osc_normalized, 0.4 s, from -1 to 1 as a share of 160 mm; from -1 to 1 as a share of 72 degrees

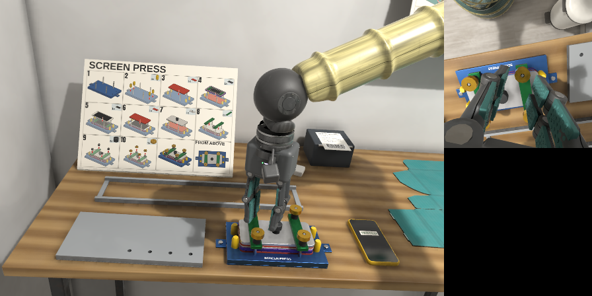R 611 -126 113, -2 0 -100, 83 56 -1, 36. Base. Camera 172 249 533, 76 -47 -46, -49 -87 7

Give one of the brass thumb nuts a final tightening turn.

[-0.018, 0.065, -0.148, -0.002, 0.000, 0.227, 0.36, 0.000, 0.000, 0.000]
